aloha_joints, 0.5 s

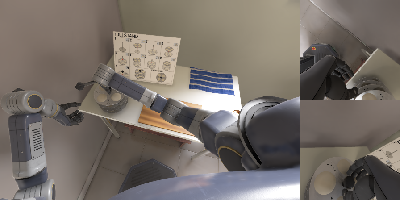R joints -10 45 -40 71 4 -78 40, 572 60 152, 0 -1 -100, 99 13 0, 36, tips 14 22 124, 21 73 125, 4 73 125, -12 72 121, -27 75 110. L joints 49 30 -50 107 34 -109 149, 476 207 181, 56 -56 -61, 38 -48 79, 27, tips 15 -26 125, 21 -68 125, 4 -67 125, -12 -68 122, -28 -70 109. Torso joints 643. Base. Camera 99 -22 710, 50 -17 -85, -32 -95 0
[0.848, 0.524, -0.881, 1.864, 0.588, -1.906, 2.595, 0.28, 0.015, -0.026, 0.125, 0.021, -0.068, 0.125, 0.004, -0.067, 0.125, -0.012, -0.068, 0.122, -0.028, -0.070, 0.109, -0.174, 0.784, -0.692, 1.236, 0.063, -1.365, 0.706, 0.38, 0.014, 0.022, 0.124, 0.021, 0.073, 0.125, 0.004, 0.073, 0.125, -0.012, 0.072, 0.121, -0.027, 0.075, 0.110, 0.643, 0.000, 0.000, 0.000]

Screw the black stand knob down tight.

[0.850, 0.521, -0.883, 1.863, 0.585, -1.903, 2.592, 0.27, 0.015, -0.026, 0.125, 0.021, -0.067, 0.125, 0.004, -0.067, 0.125, -0.012, -0.067, 0.121, -0.028, -0.069, 0.109, 0.003, 0.902, -0.700, 1.032, 0.896, -1.233, -0.616, 0.37, 0.015, 0.022, 0.124, 0.021, 0.072, 0.126, 0.004, 0.073, 0.126, -0.012, 0.072, 0.121, -0.027, 0.075, 0.110, 0.644, 0.000, 0.000, 0.000]
